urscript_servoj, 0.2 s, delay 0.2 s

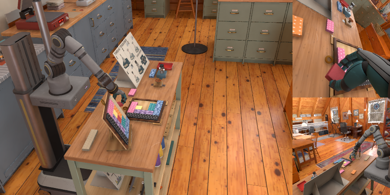R joints 31 28 19 115 36 31 -97, 453 -17 864, -9 -11 -99, 60 78 -14, 35, tips 13 13 104, 18 60 105, 3 61 105. Torso joints 549. Base. Camera 982 -1286 1796, -23 80 -55, 97 24 -5
servoj([0.5345, 0.4884, 0.3278, 2.0120, 0.6271, 0.5478, -1.6930])
rq_move(146)
set_thumb([0.013, 0.013, 0.104])
set_index([0.018, 0.060, 0.105])
set_middle([0.003, 0.061, 0.105])
set_torso([0.549])
set_base([0.000, 0.000, 0.0000])

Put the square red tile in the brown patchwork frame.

servoj([0.2684, 0.7642, 0.2606, 1.5059, 0.3503, 0.8135, -1.5720])
rq_move(193)
set_thumb([0.014, 0.027, 0.102])
set_index([0.018, 0.051, 0.103])
set_middle([0.003, 0.055, 0.103])
